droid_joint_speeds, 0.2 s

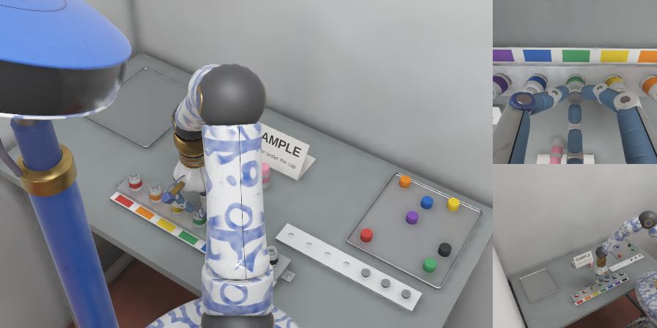R joints -33 31 16 113 -13 38 -3, 356 305 71, 0 0 -100, 51 86 0, 19, tips 0 -17 147, 16 9 146, -15 9 146. Torso joints 574. Base. Camera -327 -278 1134, 57 39 -72, 55 -83 0

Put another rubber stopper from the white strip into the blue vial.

[0.00, -0.02, 0.01, 0.00, 0.01, 0.02, 0.00, 0.82, 0.000, -0.008, 0.000, 0.010, 0.005, 0.000, -0.008, 0.007, 0.000, 0.000, 0.000, 0.000, 0.00]
